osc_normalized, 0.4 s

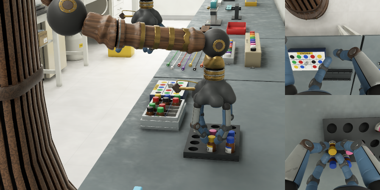R 684 -371 67, 0 0 -100, 77 64 0, 30, tips 0 -25 179, 24 0 178, 0 25 179, -24 0 178. L 398 320 174, 1 0 -100, -65 76 0, 12, tips 0 16 179, 146 0 158, 0 -16 179, -146 0 158. Camera 676 -1697 625, -14 94 -31, 99 14 -2

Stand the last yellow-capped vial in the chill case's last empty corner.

[-0.003, 0.002, 0.001, 0.000, 0.002, 0.042, 0.83, 0.000, 0.044, -0.006, -0.032, 0.000, 0.006, 0.000, -0.041, 0.001, 0.034, 0.000, 0.002, 0.000, 0.000, 0.000, 0.000, 0.000, 0.000, 0.88, 0.000, 0.000, 0.000, 0.000, 0.000, 0.000, 0.000, 0.000, 0.000, 0.000, 0.000, 0.000]
